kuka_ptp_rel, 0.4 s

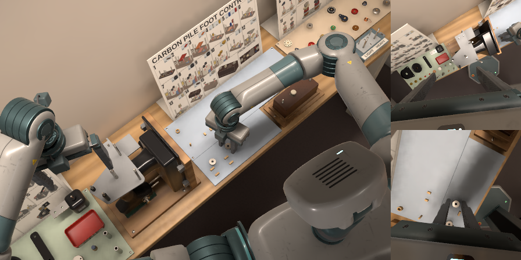R joints 82 10 -94 111 -100 88 -24, 462 58 15, 0 0 -100, -82 -57 0, 36. L joints 163 73 -123 116 -54 115 -135, 361 451 400, 0 0 -100, 0 -100 0, 128. Torso joints 609. Base. Camera -54 238 1260, 44 -7 -90, -33 -94 -9

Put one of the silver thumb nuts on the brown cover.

R: PTP_REL {A1 0.02, A2 -0.02, A3 0.02, A4 -0.13, A5 0.11, A6 0.04, A7 -0.13}
R: GRIP(0.0)
